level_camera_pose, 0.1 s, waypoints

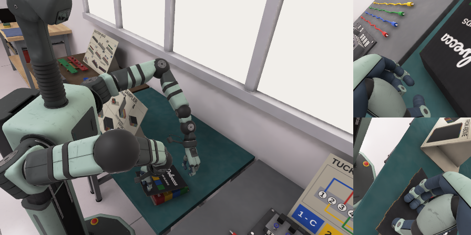R -74 733 557, 0 98 -19, -46 17 87, 27, tips 13 20 104, 17 60 105, 3 59 105, -10 60 102. L 92 786 675, -17 98 -11, -50 1 87, 9, tips 14 -24 90, 14 -55 92, 5 -37 62, -8 -34 56. Base. Camera 1689, 3 59 81, 100 -6 0
R481683389500598481454517587027t500500500i500500500m500500500r500500500 L523697419483598489450501587009t500500500i500500500m500500500r500500500 B500500500

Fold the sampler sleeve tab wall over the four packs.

R481683389499598480453517587028i501500500r500501500 L508692411482598490450500587010t500501501m500500501r500500501 B499500500
